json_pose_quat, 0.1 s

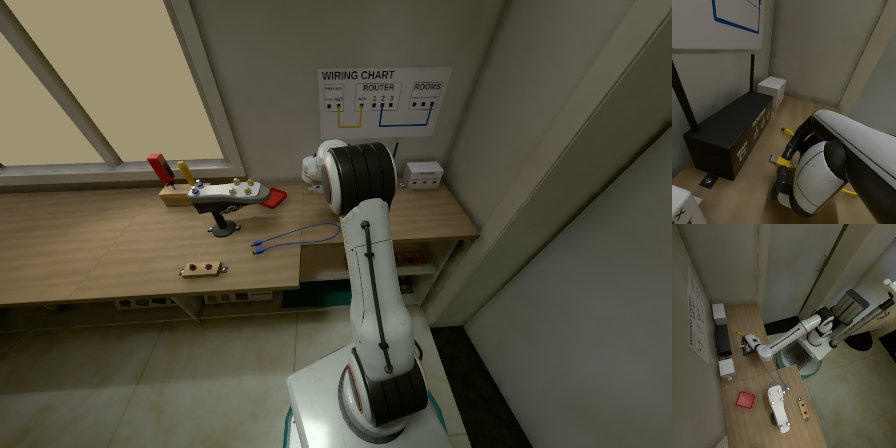R 680 -289 826, 35 -27 -90, -41 -91 11, 0, tips 25 51 154, 26 81 155, 9 63 89, -14 61 79, -31 59 72. Base. Camera 15 121 1424, 64 -30 -71, -42 -91 0
{"arm": {"position": [0.680, -0.289, 0.826], "rotation": [0.099, 0.954, -0.193, 0.206], "gripper": 0.000, "thumb": [0.025, 0.051, 0.154], "index": [0.026, 0.081, 0.155], "middle": [0.009, 0.063, 0.089], "ring": [-0.014, 0.061, 0.079], "little": [-0.031, 0.059, 0.072]}, "base": [0.000, 0.000, 0.000]}

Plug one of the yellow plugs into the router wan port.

{"arm": {"position": [0.700, -0.300, 0.811], "rotation": [0.106, 0.956, -0.187, 0.200], "thumb": [0.027, 0.069, 0.145], "index": [0.028, 0.067, 0.149], "middle": [0.009, 0.064, 0.089]}}
